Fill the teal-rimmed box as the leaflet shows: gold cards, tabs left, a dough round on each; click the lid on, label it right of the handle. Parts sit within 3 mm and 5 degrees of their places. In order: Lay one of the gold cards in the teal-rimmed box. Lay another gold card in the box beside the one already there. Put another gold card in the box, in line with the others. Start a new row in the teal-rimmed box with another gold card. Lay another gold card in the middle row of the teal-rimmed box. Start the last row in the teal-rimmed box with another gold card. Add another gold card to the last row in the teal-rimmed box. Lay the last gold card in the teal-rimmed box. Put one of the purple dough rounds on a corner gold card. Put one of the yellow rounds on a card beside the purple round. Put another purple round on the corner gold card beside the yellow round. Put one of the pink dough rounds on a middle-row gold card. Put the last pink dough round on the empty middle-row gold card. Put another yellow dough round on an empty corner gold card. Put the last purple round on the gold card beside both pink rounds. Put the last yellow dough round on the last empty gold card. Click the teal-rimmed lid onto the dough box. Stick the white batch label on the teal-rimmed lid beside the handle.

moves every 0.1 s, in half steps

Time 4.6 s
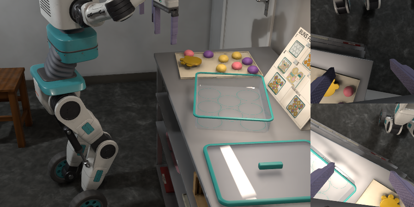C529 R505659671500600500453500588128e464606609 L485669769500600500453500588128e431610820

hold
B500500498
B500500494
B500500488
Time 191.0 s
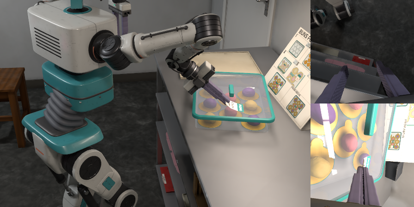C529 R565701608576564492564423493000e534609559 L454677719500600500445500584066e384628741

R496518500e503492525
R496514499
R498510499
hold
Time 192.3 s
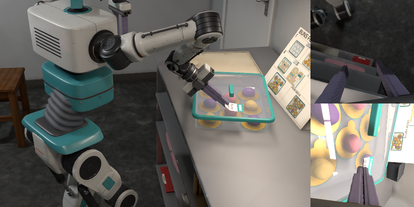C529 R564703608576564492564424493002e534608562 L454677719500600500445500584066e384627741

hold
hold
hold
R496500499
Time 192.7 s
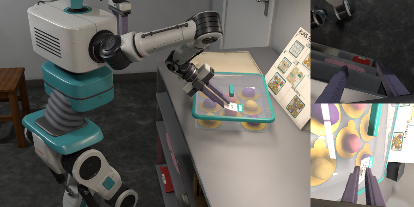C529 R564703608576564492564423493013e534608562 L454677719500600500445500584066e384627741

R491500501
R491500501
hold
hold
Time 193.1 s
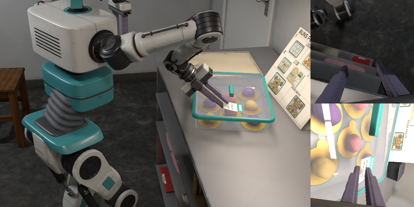C529 R563703608576564492564423493013e534608563 L454677719500600500445500584066e384627741

R500500500
hold
R496498500
R486498503
R480494503
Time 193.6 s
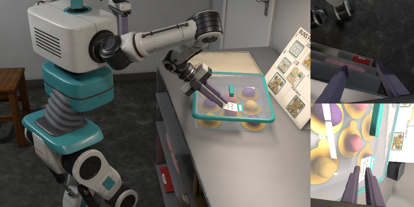C529 R561702608576564492564423493013e534608564 L454677719500600500445500584066e384627741

R480490503
R488484502
R503480499
R519482497
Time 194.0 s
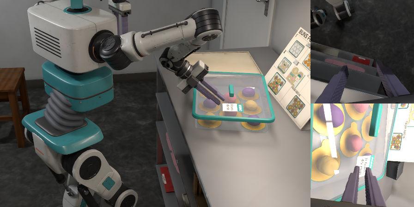C529 R559699609576564492564423493013e534607563 L454677719500600500445500584066e384627741

R535492494
R536502495
R527512496
R518518498
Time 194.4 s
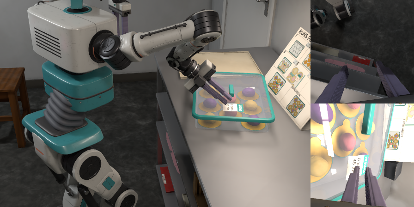C529 R566699608576565492564424493013e533607559 L454677719500600500445500584066e384627741

R506520500
R500518500
R500512500
R500508500
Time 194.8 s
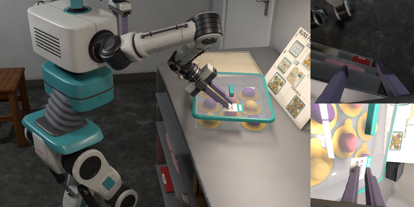C529 R567702608576564492564423493013e534609561 L454677719500600500445500584066e384627741

R500510500
hold
hold
R500504500
R500494500
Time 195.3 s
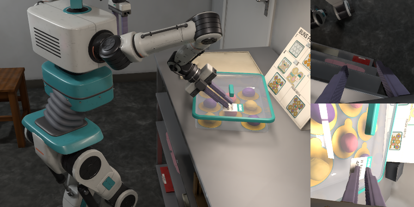C529 R567702608577564492563423493013e534609561 L454677719500600500445500584066e384628741

R496482500
R489466500
R480458503
R469460503
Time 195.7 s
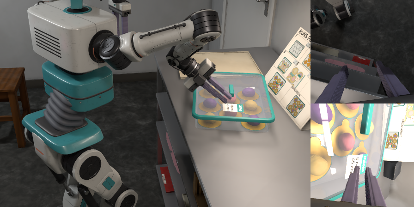C529 R565697608576564492564424493013e532605558 L454677719500600500445500584066e384627741

R473470502
R487486501
hold
hold
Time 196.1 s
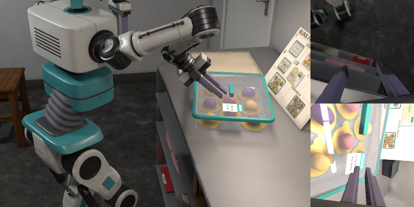C529 R561692608576564492564424493013e531603558 L454677719500600500445500584066e384627741

R500480500500500500540
R500460500500500500540
R500442500500500500540
R500434500500500500540
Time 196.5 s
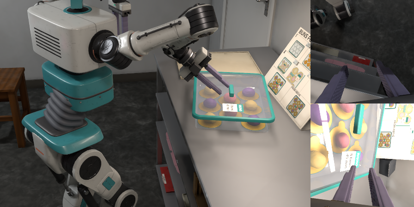C529 R561684608576565492564424493041e528600553 L454677719500600500445500584066e384627741

R500442500500500500529
R500458500
R502476501
hold
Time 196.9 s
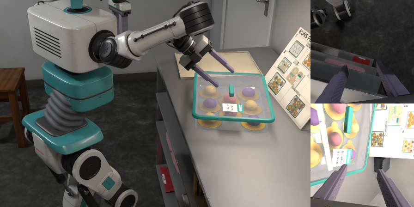C529 R560675608576565492564424492070e524597548 L454677719500600500445500584066e384627741

hold
hold
hold
hold
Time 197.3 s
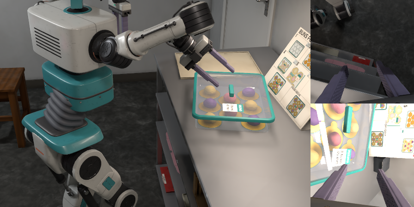C529 R561675608576565492564424493070e524597549 L454677719500600500445500584066e384627741

hold
hold
hold
hold
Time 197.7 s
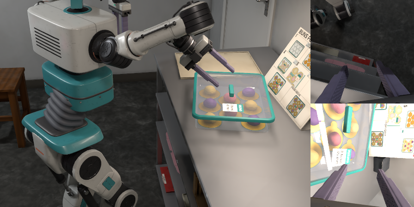C529 R561675608576565492564424493070e524597549 L454677719500600500445500584066e384627741

done
